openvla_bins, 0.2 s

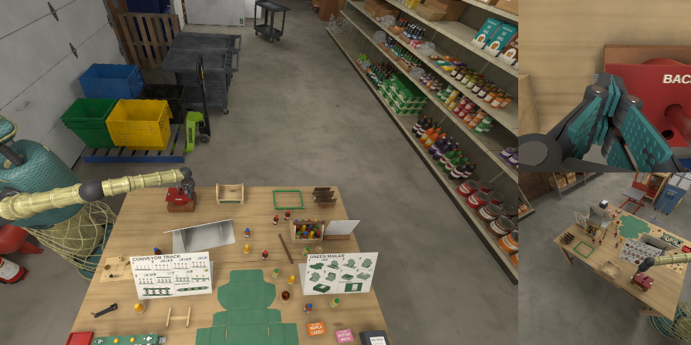R -489 159 1614, -6 66 75, -97 -20 10, 0. Base. Camera 1518, 6 -66 -75

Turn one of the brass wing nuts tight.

115 130 126 128 128 128 0 128 128 128
